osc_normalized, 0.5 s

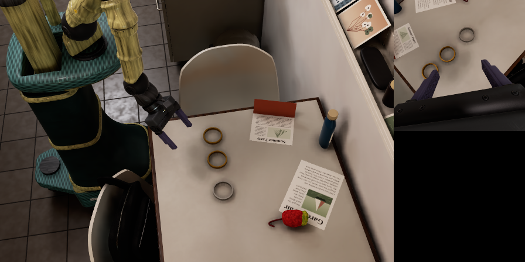R 338 -377 157, 48 -40 -78, -58 -81 5, 88. Camera 351 -1184 1355, 3 56 -83, 99 -13 -6

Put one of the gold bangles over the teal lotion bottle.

[0.401, -0.001, -0.417, -0.081, -0.235, -0.209, -0.60]
